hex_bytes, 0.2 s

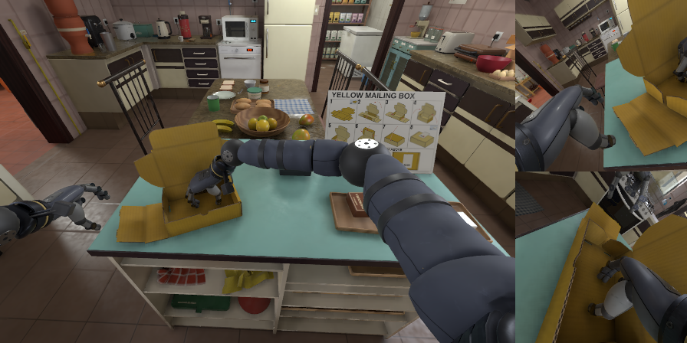R -167 518 466, -1 99 11, -100 0 -8, 51, tips 15 11 125, 23 77 124, 6 77 125, -10 40 66, -21 39 59. L -422 444 368, 14 94 31, 20 28 -94, 73, tips 15 -4 124, 24 -90 125, 6 -94 125, -10 -40 66, -22 -39 60. Base. Head -19 40. Camera 536, 0 64 77, 100 0 0

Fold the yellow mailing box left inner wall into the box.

80A80A81E8837F3795A9F7EB8D17DA7FB7A07F880279F7E48017F87EE8068017EC79388584982488C67C7018007C580280086B8018008727FF800800800800800800800800800800800
